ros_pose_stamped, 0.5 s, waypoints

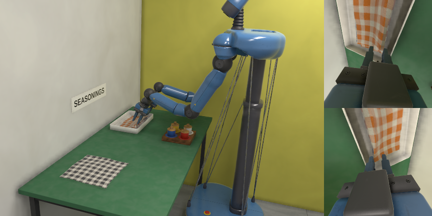R 635 -82 874, 41 0 -91, 91 0 41, 24. L 637 117 874, 41 0 -91, -91 0 -41, 27. Base. Camera -75 1928 1614, 27 -91 -31, -96 -29 4
right_pose: {position: {x: 0.6352, y: -0.0815, z: 0.8739}, orientation: {x: 0.692, y: 0.691, z: 0.148, w: 0.146}}
right_gripper: {position: 0.0236}
left_pose: {position: {x: 0.6371, y: 0.1171, z: 0.8735}, orientation: {x: -0.690, y: 0.693, z: -0.147, w: 0.147}}
left_gripper: {position: 0.0275}
base: {forward: 0.0000, left: 0.0000, turn_left: 0.000}

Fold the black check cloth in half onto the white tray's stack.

right_pose: {position: {x: 0.6260, y: -0.0352, z: 0.9103}, orientation: {x: 0.711, y: 0.697, z: 0.069, w: 0.063}}
right_gripper: {position: 0.0366}
left_pose: {position: {x: 0.6301, y: 0.1640, z: 0.9102}, orientation: {x: -0.699, y: 0.709, z: -0.068, w: 0.068}}
left_gripper: {position: 0.0365}
